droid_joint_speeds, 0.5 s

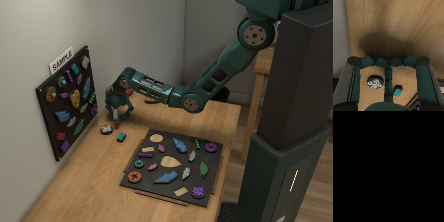R joints -37 25 79 -10 -65 -165, 495 293 7, 0 0 -100, -92 -40 0, 13, tips 0 -14 137, 13 7 137, -13 8 136. Torso joints 670. Base. Camera -556 720 906, 67 -42 -61, -54 -84 0

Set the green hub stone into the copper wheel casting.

[0.00, 0.00, -0.01, 0.00, 0.00, 0.00, 1.00, 0.000, 0.012, -0.008, -0.017, -0.009, -0.011, 0.015, -0.009, -0.011, 0.000, 0.000, 0.000, 0.000]
